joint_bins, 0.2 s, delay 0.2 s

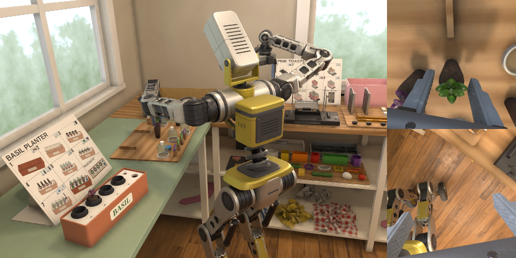R joints 3 105 31 120 -58 110 -141, 281 -350 1117, 0 0 -100, 0 -100 0, 110. L joints 82 13 -77 46 77 -93 62, 597 138 897, 0 0 -100, 51 -86 0, 47. Torso joints 374. Base. Camera -1014 868 1583, 79 -47 -39, -53 -85 -6

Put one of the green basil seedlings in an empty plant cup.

128 128 128 128 128 128 128 255 128 128 128 128 128 128 128 55 128 128 128 128
